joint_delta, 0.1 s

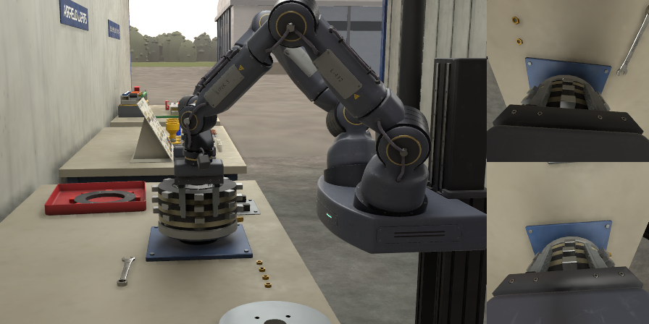R joints -2 42 5 96 -25 47 -68, 493 -151 933, -1 9 -100, -100 -3 0, 63. L joints -16 47 1 94 -20 45 -57, 488 55 933, 0 -10 -100, 100 2 0, 63. Torso joints 571. Base. Camera 516 1374 1289, -10 -98 -18, -100 10 0

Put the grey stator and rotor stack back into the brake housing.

R521494510502511497480499 L518489507509506491486499 B500500500
